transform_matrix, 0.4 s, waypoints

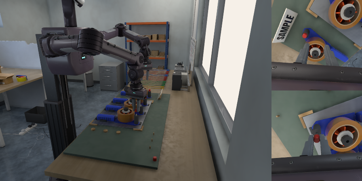R 478 -104 117, 0 0 -100, -97 24 0, 15. L 441 338 177, 0 -1 -100, -88 -48 1, 36. Base. Camera 698 -1017 551, -22 92 -32, 97 23 -1
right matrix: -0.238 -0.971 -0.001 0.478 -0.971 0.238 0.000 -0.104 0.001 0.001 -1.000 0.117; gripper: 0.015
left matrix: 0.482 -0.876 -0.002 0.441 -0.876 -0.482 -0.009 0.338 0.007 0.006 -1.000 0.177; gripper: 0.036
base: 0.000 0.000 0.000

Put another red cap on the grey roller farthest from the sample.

right matrix: -0.238 -0.971 0.003 0.478 -0.971 0.238 0.005 -0.104 -0.006 -0.002 -1.000 0.109; gripper: 0.000
left matrix: 0.477 -0.879 -0.002 0.441 -0.879 -0.477 -0.007 0.338 0.005 0.005 -1.000 0.177
